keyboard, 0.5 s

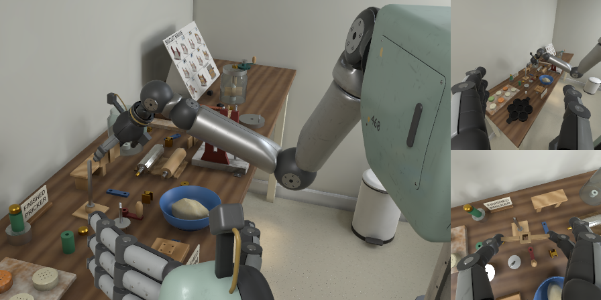R -266 584 1075, -56 77 29, 45 -1 89, 73, tips 0 -47 145, 23 78 145, 0 44 146, -23 78 145. L -29 288 355, -36 13 92, 93 11 35, 126, tips 0 76 145, 23 -74 147, 0 -74 147, -23 -74 147. Base. Camera 792, 3 47 88, 100 -6 0

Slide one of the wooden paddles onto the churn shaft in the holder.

R> a24 r13 s16 q6 x14
